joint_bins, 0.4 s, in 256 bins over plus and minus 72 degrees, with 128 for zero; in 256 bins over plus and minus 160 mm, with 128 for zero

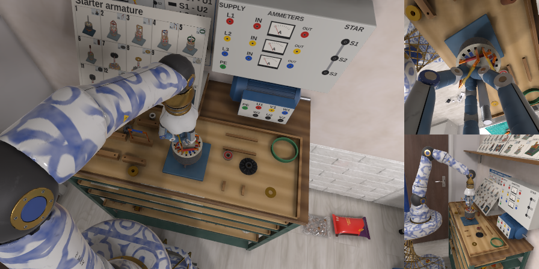R joints -38 13 -52 111 11 61 42, 446 -52 165, 1 -1 -100, 50 -86 2, 0, tips 0 -13 145, 5 2 146, -6 2 145. Torso joints 506. Base. Camera 120 -158 797, 48 7 -87, 22 -97 4

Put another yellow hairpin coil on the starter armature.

129 131 129 132 130 122 126 6 128 127 129 130 129 130 126 129 130 128 128 128 128
